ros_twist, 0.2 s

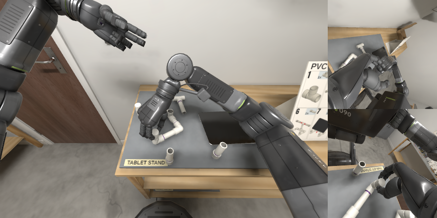R 381 32 83, -1 5 -100, -71 71 4, 19, tips 15 29 124, 24 63 125, 7 63 125, -10 43 56, -22 42 51. L 485 76 355, -72 -68 -13, -63 55 55, 40, tips 15 -19 124, 24 -74 125, 6 -74 126, -10 -40 66, -21 -39 60. Base. Head 0 35. Camera 169 1 411, 71 0 -71, 0 -100 0

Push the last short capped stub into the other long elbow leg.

right_twist: {linear: {x: -0.002, y: 0.004, z: -0.017}, angular: {x: 0.00, y: -0.04, z: 0.00}}
right_gripper: {position: 0.004}
right_thumb: {thumb_x: 0.000, thumb_y: 0.000, thumb_z: 0.000}
right_index: {index_x: 0.000, index_y: 0.000, index_z: 0.000}
right_middle: {middle_x: 0.000, middle_y: 0.000, middle_z: 0.000}
right_ring: {ring_x: 0.000, ring_y: 0.000, ring_z: 0.000}
right_little: {little_x: 0.000, little_y: 0.000, little_z: 0.000}
left_twist: {linear: {x: 0.000, y: 0.000, z: 0.000}, angular: {x: 0.00, y: 0.00, z: 0.00}}
left_gripper: {position: 0.040}
left_thumb: {thumb_x: 0.000, thumb_y: 0.000, thumb_z: 0.000}
left_index: {index_x: 0.000, index_y: 0.000, index_z: 0.000}
left_middle: {middle_x: 0.000, middle_y: 0.000, middle_z: 0.000}
left_ring: {ring_x: 0.000, ring_y: 0.000, ring_z: 0.000}
left_little: {little_x: 0.000, little_y: 0.000, little_z: 0.000}
cmd_vel: {linear: {x: 0.000, y: 0.000}, angular: {z: 0.00}}
head: {pan: 0.00, tilt: 0.00}
